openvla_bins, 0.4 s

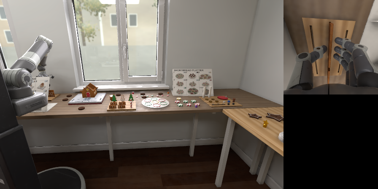R -985 -39 1461, 2 97 25, 6 25 -97, 22, tips 0 -24 176, 30 21 178, 0 21 178, -30 21 178. Base. Camera 505, -1 -95 -32

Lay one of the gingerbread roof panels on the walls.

128 130 129 128 128 128 26 128 132 128 128 124 128 128 124 127 128 124 128 128 128 128
